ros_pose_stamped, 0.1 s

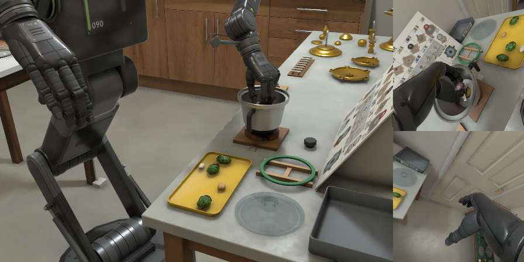R 424 -379 320, 0 0 -100, 100 0 0, 96, tips 15 -12 123, 21 106 124, 4 106 125, -13 107 122, -28 104 102. L 404 222 114, 0 0 -100, -96 27 0, 15, tips 15 -33 124, 23 -64 125, 6 -62 125, -10 -43 56, -22 -41 51. Base. Camera 991 -700 584, -59 67 -46, 76 65 -3
right_pose: {position: {x: 0.4240, y: -0.3789, z: 0.3200}, orientation: {x: -0.707, y: -0.708, z: 0.001, w: 0.001}}
right_gripper: {position: 0.0960}
right_thumb: {thumb_x: 0.0150, thumb_y: -0.0120, thumb_z: 0.1231}
right_index: {index_x: 0.0211, index_y: 0.1056, index_z: 0.1242}
right_middle: {middle_x: 0.0040, middle_y: 0.1063, middle_z: 0.1253}
right_ring: {ring_x: -0.0125, ring_y: 0.1067, ring_z: 0.1216}
right_little: {little_x: -0.0281, little_y: 0.1044, little_z: 0.1022}
left_pose: {position: {x: 0.4044, y: 0.2224, z: 0.1138}, orientation: {x: 0.604, y: -0.797, z: -0.001, w: 0.001}}
left_gripper: {position: 0.0149}
left_thumb: {thumb_x: 0.0150, thumb_y: -0.0331, thumb_z: 0.1240}
left_index: {index_x: 0.0233, index_y: -0.0638, index_z: 0.1249}
left_middle: {middle_x: 0.0056, middle_y: -0.0622, middle_z: 0.1252}
left_ring: {ring_x: -0.0100, ring_y: -0.0435, ring_z: 0.0562}
left_little: {little_x: -0.0217, little_y: -0.0413, little_z: 0.0512}
base: {forward: 0.0000, left: 0.0000, turn_left: 0.000}

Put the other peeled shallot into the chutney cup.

right_pose: {position: {x: 0.4237, y: -0.3786, z: 0.3201}, orientation: {x: -0.707, y: -0.708, z: 0.001, w: 0.001}}
left_pose: {position: {x: 0.4042, y: 0.2219, z: 0.1112}, orientation: {x: 0.604, y: -0.797, z: -0.001, w: 0.000}}
left_gripper: {position: 0.0002}
left_thumb: {thumb_x: 0.0162, thumb_y: -0.0437, thumb_z: 0.1214}
left_index: {index_x: 0.0224, index_y: -0.0581, index_z: 0.1233}
left_middle: {middle_x: 0.0060, middle_y: -0.0578, middle_z: 0.1235}
left_ring: {ring_x: -0.0102, ring_y: -0.0437, ring_z: 0.0561}
left_little: {little_x: -0.0213, little_y: -0.0413, little_z: 0.0511}
